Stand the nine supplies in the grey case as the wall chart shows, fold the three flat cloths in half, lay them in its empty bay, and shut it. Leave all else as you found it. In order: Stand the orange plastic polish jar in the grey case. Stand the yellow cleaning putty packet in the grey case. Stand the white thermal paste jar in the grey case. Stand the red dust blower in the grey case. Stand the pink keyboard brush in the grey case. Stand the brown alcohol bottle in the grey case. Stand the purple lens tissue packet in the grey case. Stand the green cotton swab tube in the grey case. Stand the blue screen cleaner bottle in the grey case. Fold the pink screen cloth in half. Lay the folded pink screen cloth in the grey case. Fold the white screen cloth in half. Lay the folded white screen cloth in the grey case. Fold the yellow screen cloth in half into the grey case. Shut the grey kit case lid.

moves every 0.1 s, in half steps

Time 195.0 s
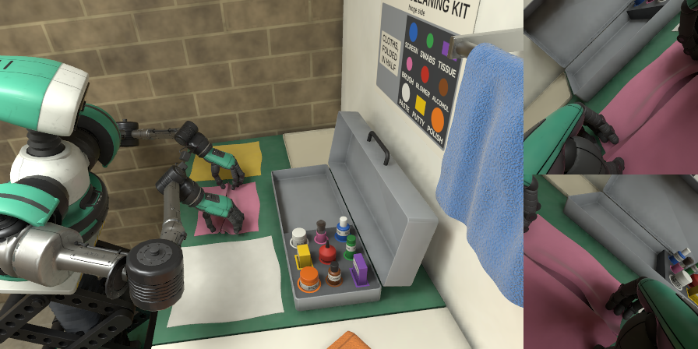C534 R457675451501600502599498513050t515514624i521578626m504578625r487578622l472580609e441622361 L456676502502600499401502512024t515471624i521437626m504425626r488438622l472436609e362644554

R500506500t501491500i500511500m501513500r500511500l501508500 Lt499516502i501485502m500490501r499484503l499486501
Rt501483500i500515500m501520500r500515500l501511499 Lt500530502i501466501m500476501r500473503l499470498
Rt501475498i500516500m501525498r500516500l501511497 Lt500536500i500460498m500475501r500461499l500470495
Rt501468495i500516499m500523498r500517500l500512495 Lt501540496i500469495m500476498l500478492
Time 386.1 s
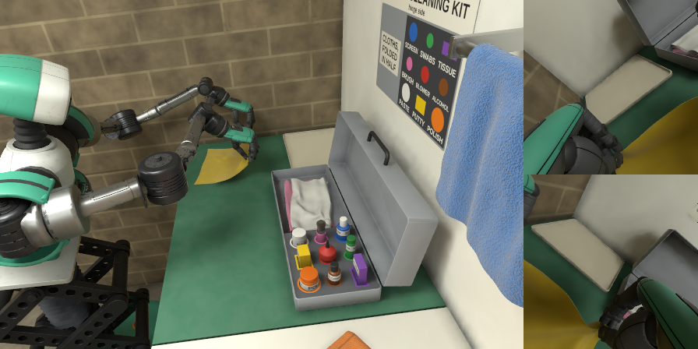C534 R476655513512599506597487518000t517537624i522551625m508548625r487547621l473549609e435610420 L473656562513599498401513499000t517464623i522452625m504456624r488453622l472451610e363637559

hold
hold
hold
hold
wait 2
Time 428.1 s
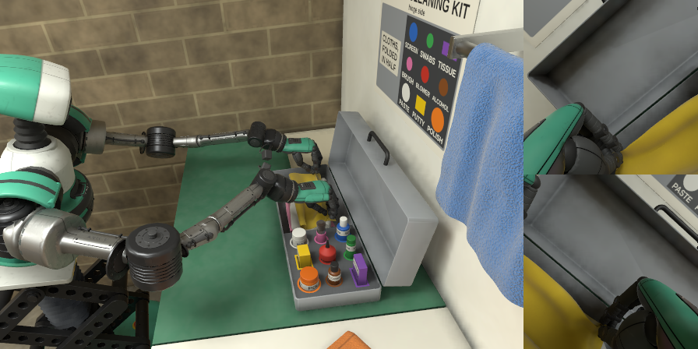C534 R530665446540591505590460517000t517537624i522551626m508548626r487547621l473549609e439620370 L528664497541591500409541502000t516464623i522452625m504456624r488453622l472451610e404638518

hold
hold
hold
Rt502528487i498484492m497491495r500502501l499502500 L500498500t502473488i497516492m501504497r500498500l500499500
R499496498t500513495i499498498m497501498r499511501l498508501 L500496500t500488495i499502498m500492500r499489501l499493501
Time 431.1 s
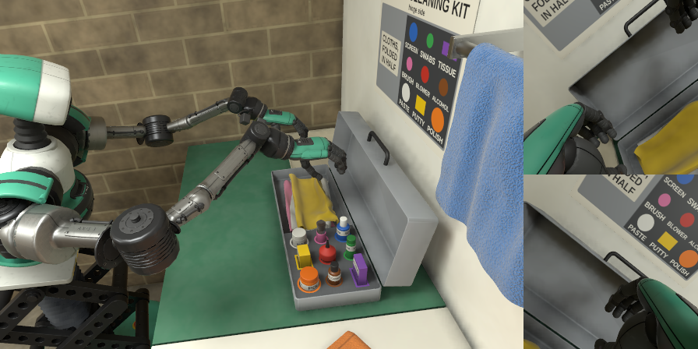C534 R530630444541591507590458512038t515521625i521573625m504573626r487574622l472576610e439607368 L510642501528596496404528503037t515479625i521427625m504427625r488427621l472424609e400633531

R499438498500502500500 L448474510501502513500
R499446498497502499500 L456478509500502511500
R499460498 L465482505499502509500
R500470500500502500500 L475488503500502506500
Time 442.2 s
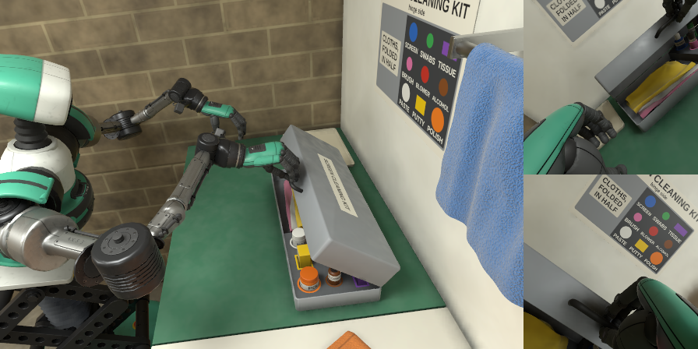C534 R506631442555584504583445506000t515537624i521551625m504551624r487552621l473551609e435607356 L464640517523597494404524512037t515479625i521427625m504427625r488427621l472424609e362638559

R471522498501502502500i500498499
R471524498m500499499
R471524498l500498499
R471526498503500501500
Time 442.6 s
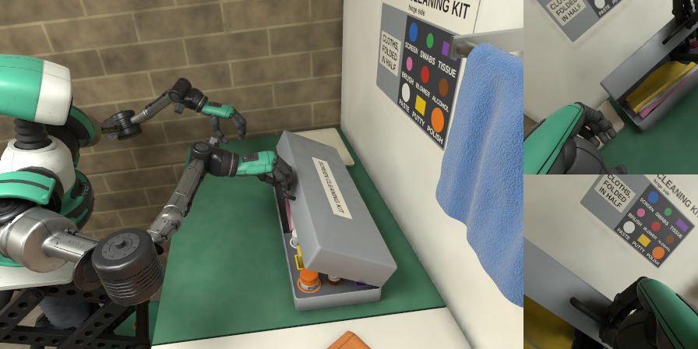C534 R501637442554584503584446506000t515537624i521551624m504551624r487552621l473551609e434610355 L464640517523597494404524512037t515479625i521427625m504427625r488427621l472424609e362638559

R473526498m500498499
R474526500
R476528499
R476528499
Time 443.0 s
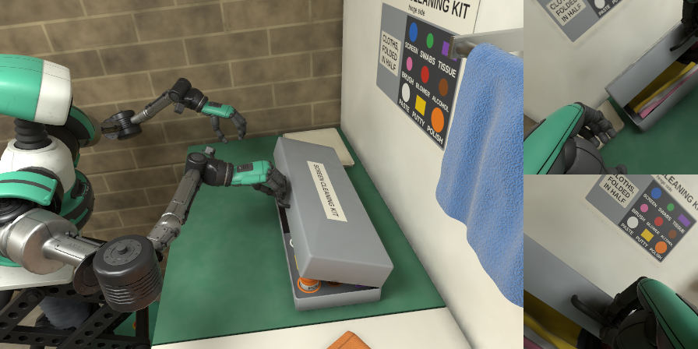C534 R497643442554584504584446506000t515537624i521551624m504551624r487552621l472551609e434612354 L464640517523597494404524512037t515479625i521427625m504427625r488427621l472424609e362638559

R478528498e499504496
R478528500r501494497e500492500
R481526501501500504500e501484502
R483522500e501480504
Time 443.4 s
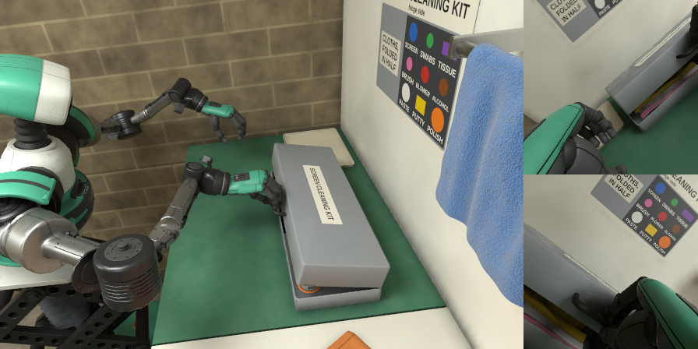C534 R494649442553585503584447506000t515537624i521551624m504551624r487552621l472551609e434611354 L464640517523597494404524512037t515479625i521427625m504427625r488427621l472424609e362637559

R485516500e501482504
R489510500e501486504
R491504499e501492502
hold
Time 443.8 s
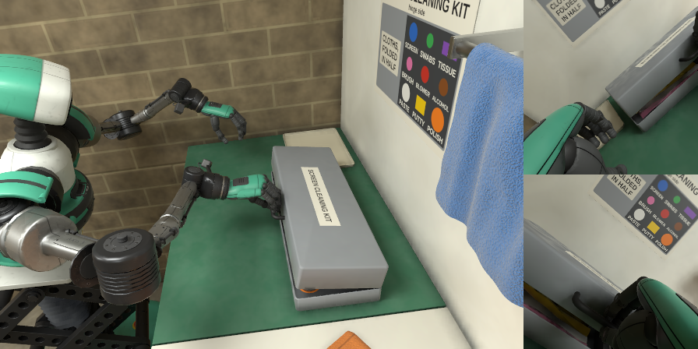C534 R493652442553585504584447506000t515538624i521551624m504551624r487553621l472552609e434608355 L464640517523597494404524512037t515479625i521427625m504427625r488427621l472424609e362638559

hold
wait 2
R494496500
R491500499
R489504500e501492502
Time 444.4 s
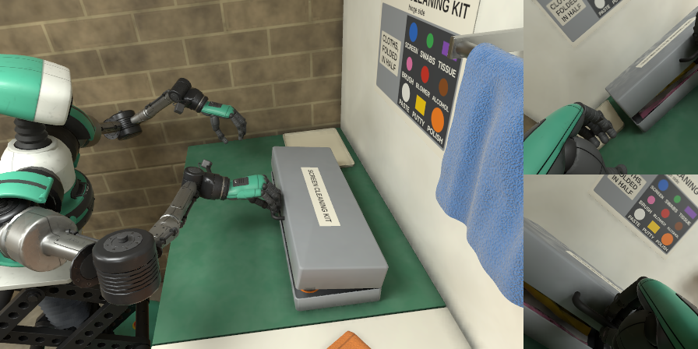C534 R493652442553585504584447506000t515538624i521552624m504551624r487553621l472552609e434609355 L464640517523597494404524512037t515479625i521427625m504427625r488427621l472424609e362638559

R488506498504502500500l500496499e501488502
R488504498e501488502
R488506498e501490502
R488504498e500490500
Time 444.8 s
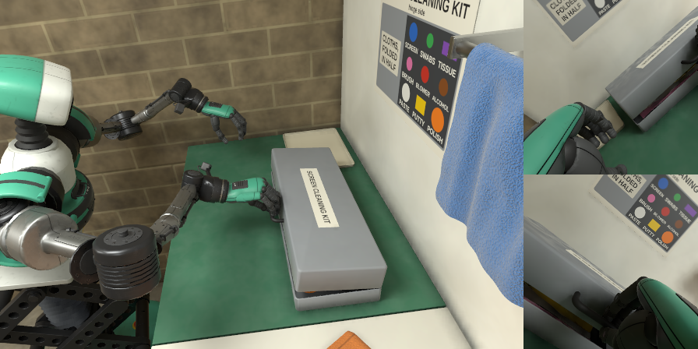C534 R493654442553584504584446506000t515537624i521552624m504551624r487553621l472552609e434606355 L464640518523597494404524512037t515479625i521427625m504427625r488427621l472424609e362638560

R488504498e500490506
R489504500e501490504
R489504500e501490504
R488508498e501492504
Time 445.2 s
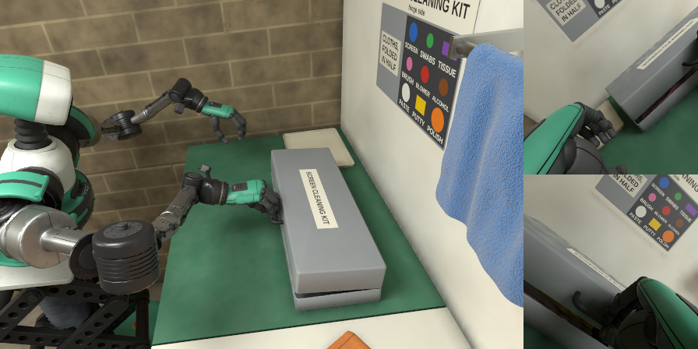C534 R492656442553584504584446506000t515537624i521552624m504552624r487553621l472552609e435604356 L464640517523597494404524512037t515479625i521427625m504427625r488427621l472424609e362638559

R490506497e500490506
R490506497e501492502
R491504499e501492504
R489508500t499515494e502492506
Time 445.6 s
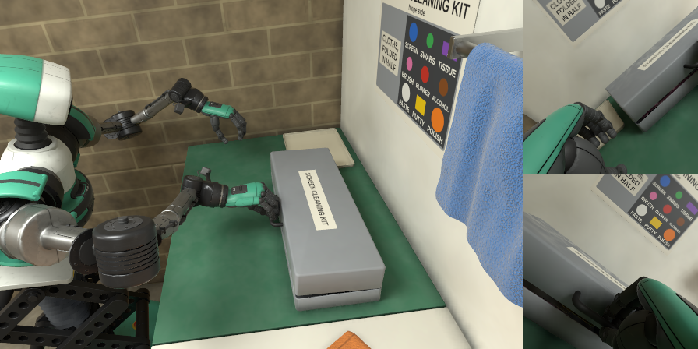C534 R492658442553584504584446506000t515537624i521552624m504552624r487553621l472552609e435603357 L464640517523597494404524512037t515479625i521427625m504427625r488427621l472424609e362638559

R491506499e501490508
R490506497e501490508
R490506497t500515494e501492508
R491508499e502494506
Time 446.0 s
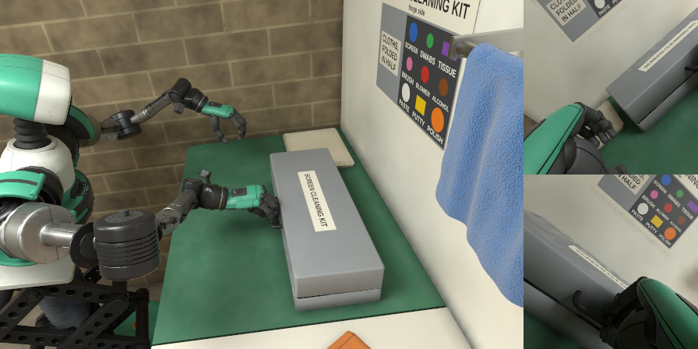C534 R491660442553584504584446506000t515537624i521552624m504552624r487553621l472552609e435601359 L464640517523597494404524512037t515479625i521427625m504427625r488427621l472424609e362637559

R497496499500500500500e500500500
hold
L497496499
Rm500499500
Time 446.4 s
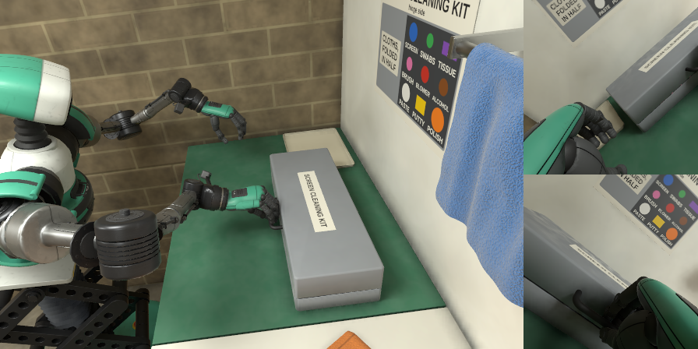C534 R491660442553584504584446507000t515537624i521551624m504551624r487552621l472551609e435601359 L464640517523597494404524512037t515479625i521427625m504427625r488427621l472424609e362638559

hold
hold
R497494499e500490504
Re500486504
hold
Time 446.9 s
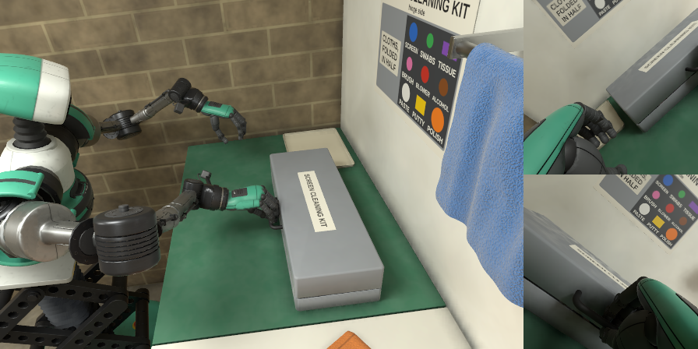C534 R492660442554584504584446507000t515537624i521551624m504551624r487552621l472551609e435599360 L464640517523597494404524512037t515479625i521427625m504427625r488427621l472424609e362637559

R497498499
hold
hold
R499498498e500496500
R499500498e500496500
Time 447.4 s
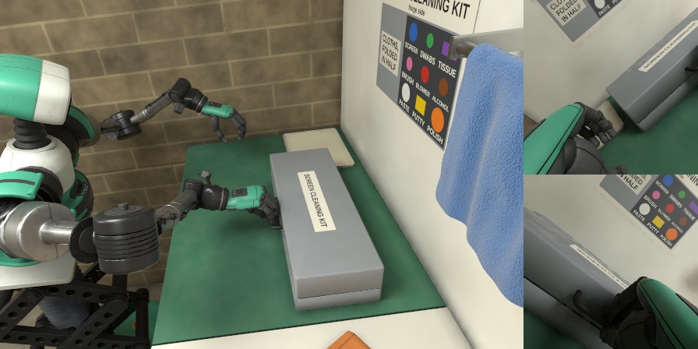C534 R492660442554584504584446507000t515537624i521551624m504551624r487552621l472551609e436599360 L463640517523597494404524512037t515479625i521427625m504427625r488427621l472424609e362637559

Re500498500
Rm501498499
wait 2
Rm500499499
hold
Rl501496499
hold
Rt500512496i500499500r501496498l501497499
Rt500504499r500499499l500499499
Rt500499500i500501500m500501500r500501500l500501500
Rt500499500m500502500r500501500l500502500
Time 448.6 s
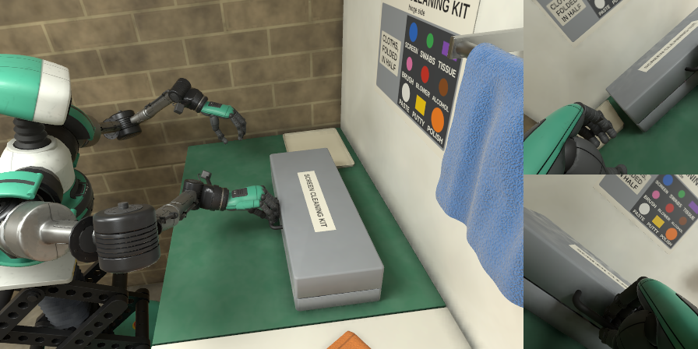C534 R492660442554584504584446507000t515536624i521551625m504551624r487553621l473551609e436598360 L463640517523597494404524512037t515479625i521427625m504427625r488427621l472424609e362638559

Rt500499500i500502500m500503500r500502500
Rt500498500i500503500m500503500r500502500l499503500
Rt500495499i500507500m500508500r500508500l498510501
Rt500495500i500509501m500510501r500509500l499513500
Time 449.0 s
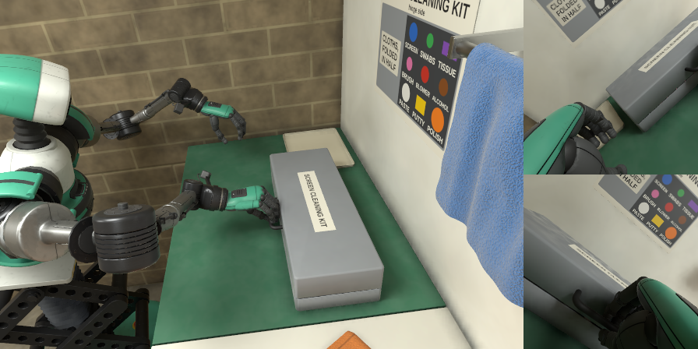C534 R491660442553584504584446506007t515533624i521556624m505553623r487557621l472556609e436598360 L463640517523597494404524512037t515479625i521427625m504427625r488427621l472424609e362638559

Rt500497500m500513502l500512500
Rm499514502l501506500
Ri500502500m499514502r500503501l501501500
Rm499514503r501503501
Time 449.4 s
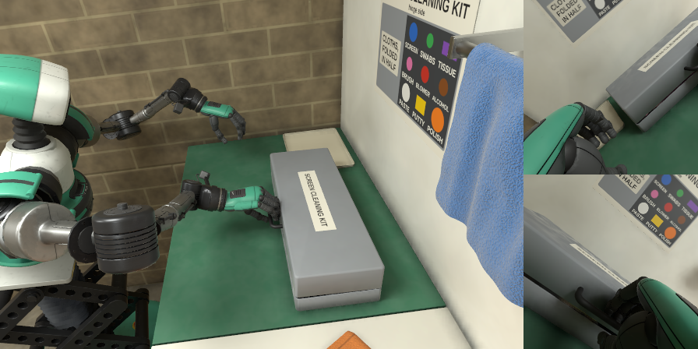C534 R490660442554584504584446506016t515530624i521563625m504559622r487564621l473567609e436599360 L463640517524597494404524512037t515479625i521427625m504427625r488427621l472424609e362638559

R506498500m499514504
R506498500m499515504
R506498500m499515505
Rm499516505r500499500
hold
Rm499515504
Rm499515504
Rm500516504
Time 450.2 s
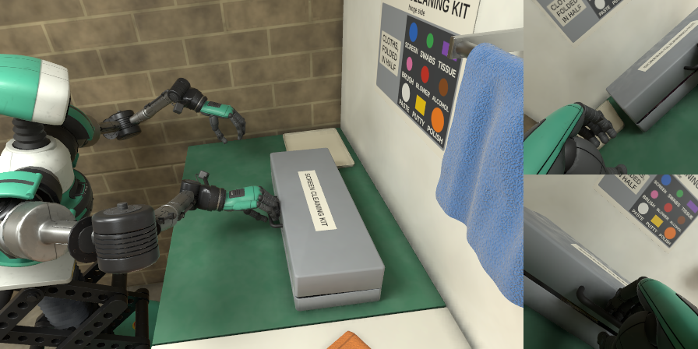C534 R490660442554584504584446506018t515530624i521563625m504563625r488564622l473566609e436599360 L463640517524597494404524512037t515479625i521427625m504427625r488427621l472424609e362638559

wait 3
R508500499
hold
Rm499516503
Rm499515503e500490504
R508502499
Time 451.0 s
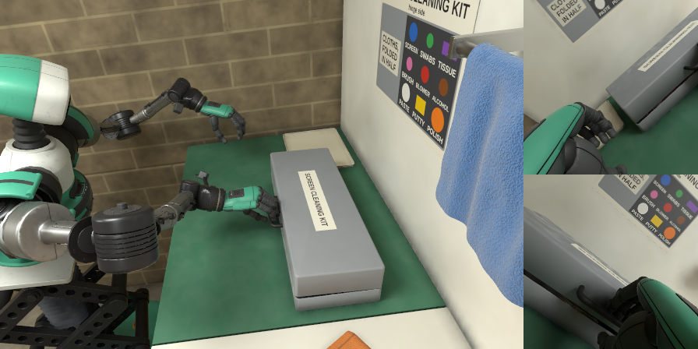C534 R490660442554584504584446506019t515530624i521563625m504564625r488564622l473566609e436598360 L463639517524597494404524512037t515479625i521427625m504427625r488427621l472424609e362638559

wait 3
R508502499
hold
R508504499m499513503
hold
R506502500
R506502498
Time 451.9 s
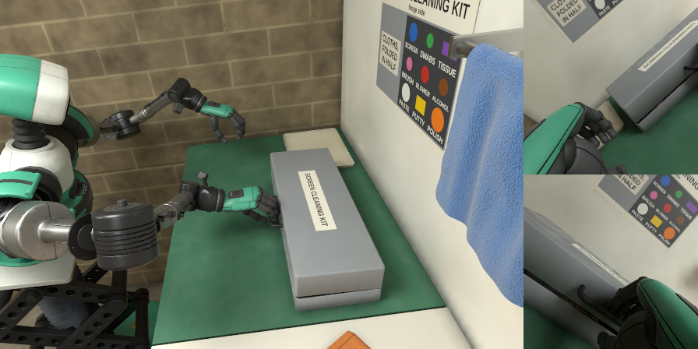C534 R489661442554584504584446506020t515530624i521563625m504565626r488565622l473566609e436598361 L463640517524597494404524512037t515479625i521427625m504427625r488427621l472424609e362637559

Rm499511502l499500500
R506502498m499510502r499499500
hold
Rm499509502l500499500
R506502498r500499499
Rm500508501
hold
Rm500507501
Rr501498500l500499499
Rm499507502
Rm499506502l500499500
R504502499
hold
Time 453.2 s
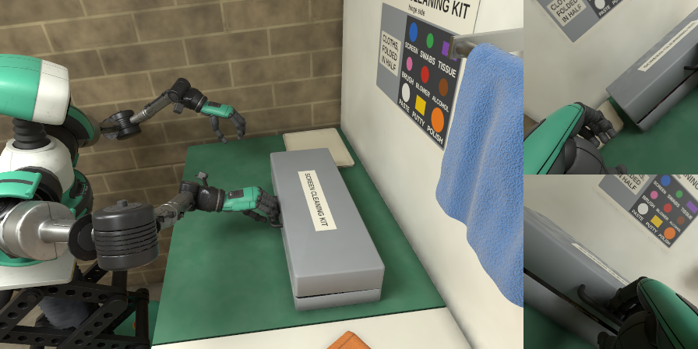C534 R489661442554584504584446506020t515530624i521564625m504565626r488564622l472566609e436598361 L463640517524597494404524512037t515479625i521427625m504427625r488427621l472424609e362637559

R504504499m500505502l500499500e500492506
Re500492506
R504504499m500505501l500499500
Rm499505501r499499499
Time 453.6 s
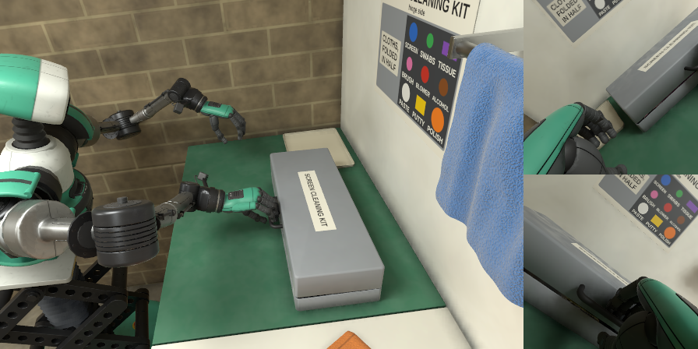C534 R489661441554584504584446506020t515530624i521564625m504565626r488564622l473566609e436597361 L463640517524597494404524512037t515479625i521427625m504427625r488427621l472424609e362637559

Rm499504501
R504502499
R504504499
Rm500504501
hold
R504502499r501499500
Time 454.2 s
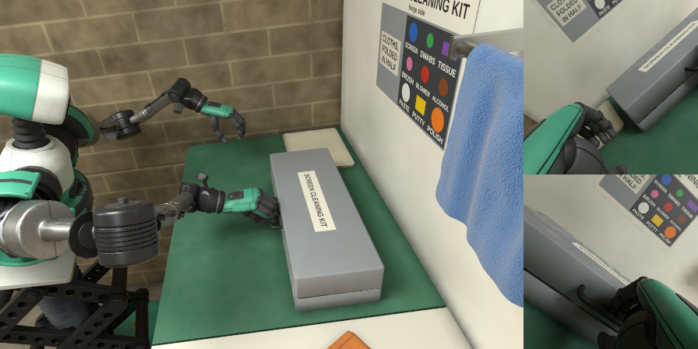C534 R489662441554584504584446506019t515530624i521564625m504564626r487564621l473566609e436597361 L463640517524597494404524512037t515479625i521427625m504427625r488427621l472424609e362637559

R504504499m500504501e501496502
Re500492506
hold
R504502500l500501500
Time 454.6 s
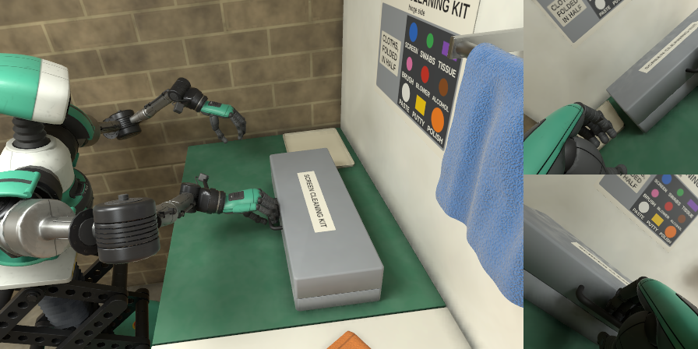C534 R489662441554584504584446506018t515530624i521564625m504563625r488564622l473565609e436596362 L463639517524597494404524512037t515479625i521427625m504427625r488427621l472424609e362637559

R502504499
hold
hold
R503504501
hold
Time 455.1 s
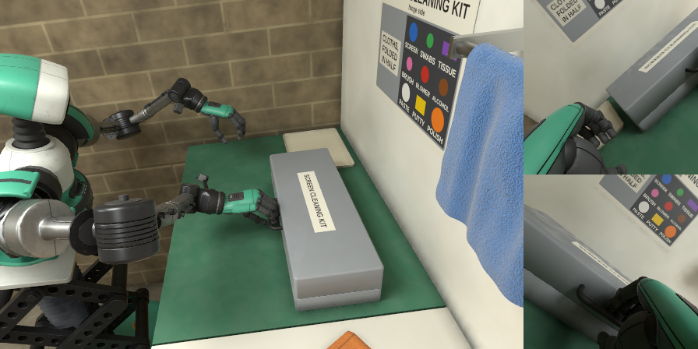C534 R489663441554584504584446506019t515530624i521564625m504564625r488564622l473566609e436596362 L463640517524597494404524512037t515479625i521427625m504427625r488427621l472424609e362637559

Rm499505501
hold
Rr499500500
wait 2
Rm501496500r501500500l500505500
Rl501505500
Rl500504500
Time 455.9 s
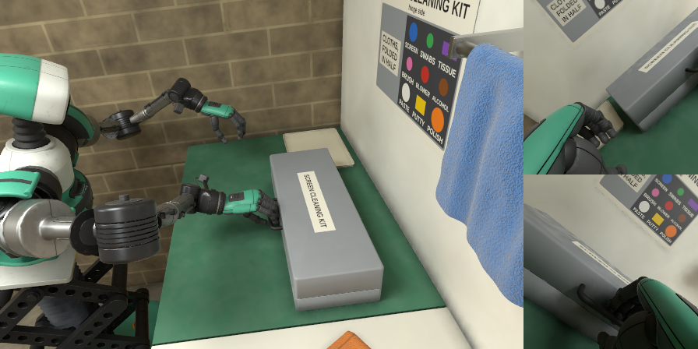C534 R489663441554584504584446506018t515530624i521564625m504561625r488565622l473570609e436596362 L463640517523597494404524512037t515479625i521427625m504427625r488427621l472424609e362637559

Rm500498500l499500500
Rm499500500l499499500
hold
Rm500501500r500501500
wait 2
R500496500
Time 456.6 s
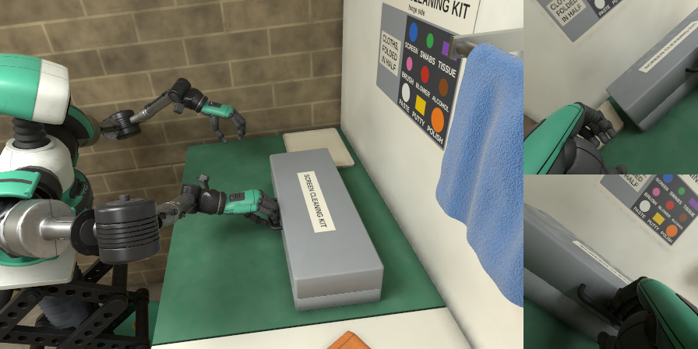C534 R490663441553584504584446506017t515530624i521564625m504561625r488565622l472570609e436596362 L463640517523597494404524512037t515479625i521427625m504427625r488427621l472424609e362637559

R500494500
R499492498
R499492498m500501500
R500490500
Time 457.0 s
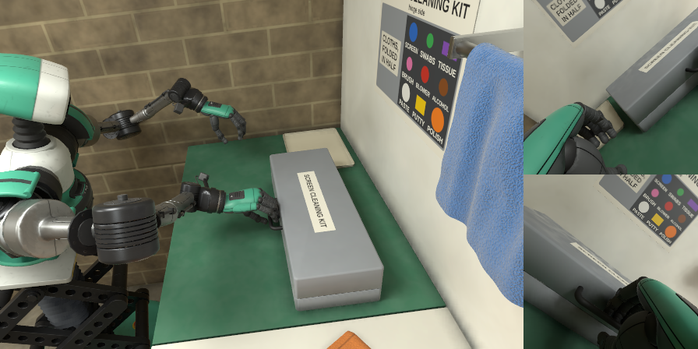C534 R490662441553584504584446506017t515530624i521564625m504561625r488565622l472570609e436596362 L463640517523597494404524512037t515479625i521427625m504427625r488427621l472424609e362637559

R500490500
R498488501
R497488499
R496486500m499501500
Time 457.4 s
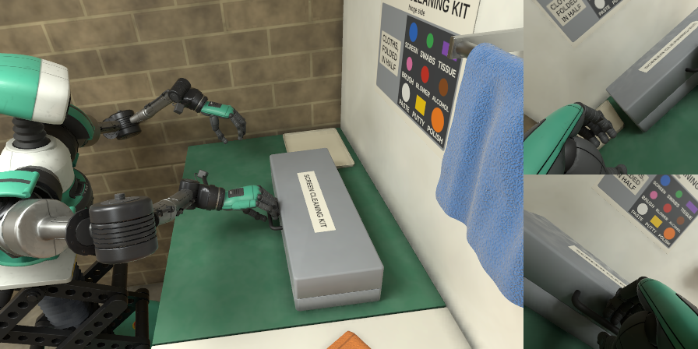C534 R489659441553584504584446506018t515530624i521564625m504561625r488565622l472570609e435595361 L463640517523597494404524512037t515479625i521427625m504427625r488427621l472424609e362637559

R493484498m499500500
R488480498m500499500e495482498
R487476499e493480494
R483474500
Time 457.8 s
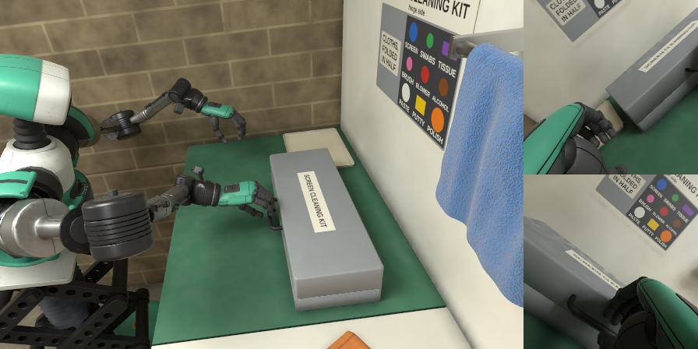C534 R487655441553584504584446506017t515530624i521564625m504561625r488565622l472570609e434592360 L463640517523597494404524512037t515479625i521427625m504427625r488427621l472424609e362638559

R484472498
R487482499
hold
hold
hold
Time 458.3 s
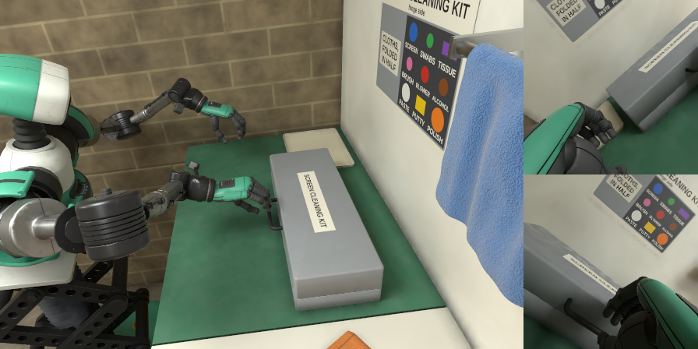C534 R485652441553584504584446506017t515530624i521564625m504560625r488565622l472570609e433590359 L463640517523597494404524512037t515479625i521427625m504427625r488427621l472424609e362637559

hold
R497496497t500498500i500502500m500506500r500501500l500498500 Lt500502500i500498500m500498500r500498500l500498500
R496490495501498502500t500492500i500508500m500511500r500507500l500504500 Lt500508500i500492500m500492500r500492500l500492500
R493486492500498504500t500487500i500513500m500514500r500510500l500510500 L497498499t500513500i500487500m500487500r500487500l500487500
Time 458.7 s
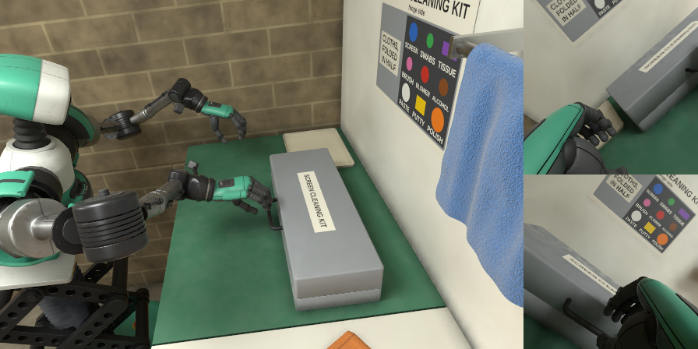C534 R484651440553585505585447506029t515525624i521569625m504569625r488570622l472572609e433590358 L463640517523597494404524512048t515484625i521422625m504422625r488421622l472418609e362637559

R489482489500498506500t500484500i500516500m500515500r500514500l501514500 L497496499t500516500i500484500m500484500r500485500l501488499
R486478486498496507500t500483500i500517500m500516500r500516500l501513500 L495496498t500516500i500485500m500485500r500485500l501490498
R486472486498496507500t500482500i500517500m500518500r500519500l501512499 L495496498
R483472485497496510500t500486500i500513500m500515500r500515500l500509498 L495496498l499495498
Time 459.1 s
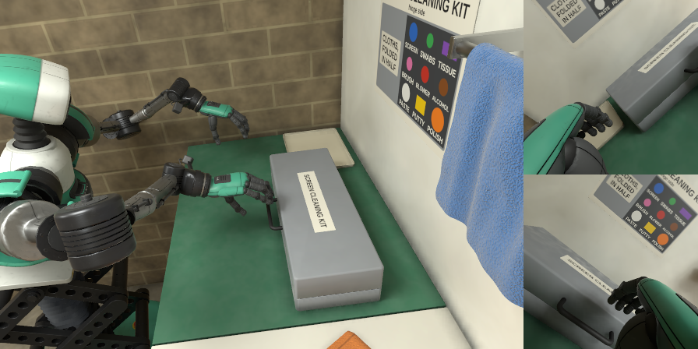C534 R482646438548587505587451509073t515503625i521591626m504590625r488591622l473591609e429588353 L462639517523597494404524512082t515502625i521405626m504405625r488404622l473406607e362637560

R483472485497496510500l500507497 L497496499
R484474482499496509500l499505498 L497496499
R484476481500496511500 L497494499
R484476481498496512500 L496494500
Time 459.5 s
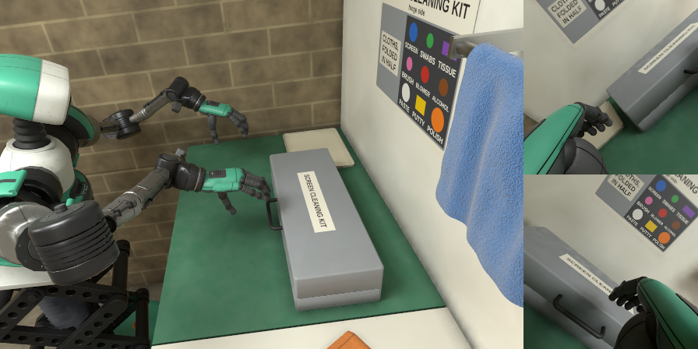C534 R478641434541591506590458512083t515498624i521595626m504596625r488597622l472595607e425587347 L462638517523597494404524512083t515503625i521404626m504404625r488404622l472403606e362637560

R483476479498496512500 L495496498
R481478480497496510500 L495498498
R483478479499496509500 L497496499
R486482482499496509500 L497496499
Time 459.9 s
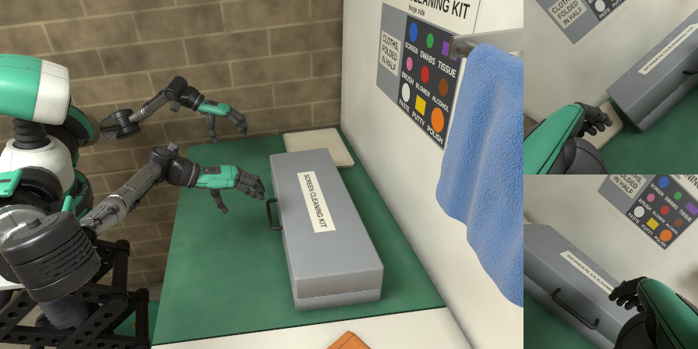C534 R474637430535594506592465515083t515498624i521595626m504596625r488597622l472596607e419587341 L461638516524597494404524512083t515503625i521404626m504404625r488404622l472403606e361637560

R487484484499498509500 L497496499
R491488488498498507500 L497498499
R494490491
R496494495499498503500 L498498501
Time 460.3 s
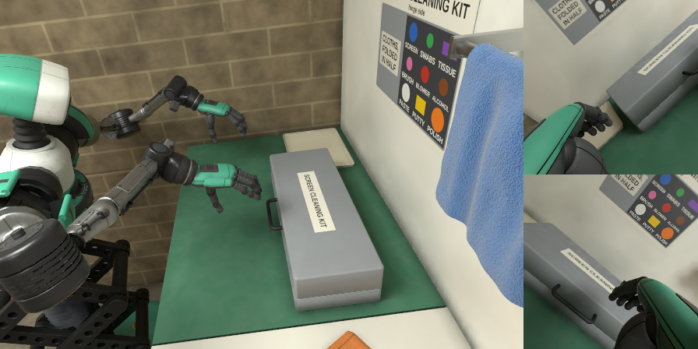C534 R472635428531595506594469516083t515498624i521595626m504596625r488597622l472596607e416587337 L461637516523597494404524512083t515503625i521404626m504404625r488404622l472403606e361637560

hold
hold
hold
hold
